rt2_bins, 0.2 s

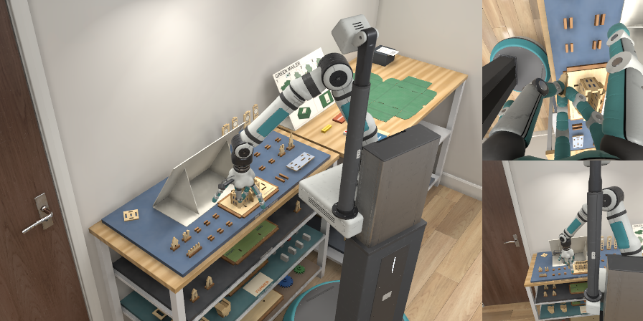R 286 392 150, 9 -2 -100, 74 -67 7, 3, tips 0 -9 146, 94 -31 143, 6 8 147, -6 8 147, -90 -29 145. Base. Camera -1073 1237 1461, 69 -43 -58, -54 -84 -1

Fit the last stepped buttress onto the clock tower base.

0 138 109 127 132 126 100 255 128 128 128 128 128 128 128 128 128 128 128 128 128 128 128 128 128 128
